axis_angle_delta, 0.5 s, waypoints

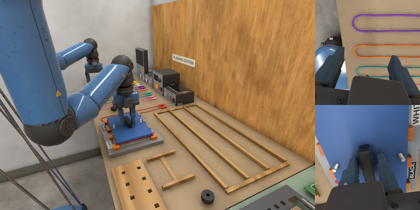R 383 -124 47, 0 0 -100, -87 50 0, 34. L 570 317 76, 0 0 -100, 76 -65 0, 76. Base. Camera -53 -600 405, 73 54 -42, 59 -81 -2

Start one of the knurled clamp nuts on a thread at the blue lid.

right position: 0.2 0.4 2.5; rotation: 0.00 0.01 1.00 2.1
left position: 0.0 0.0 0.0
base: 0.0 0.0 0.0
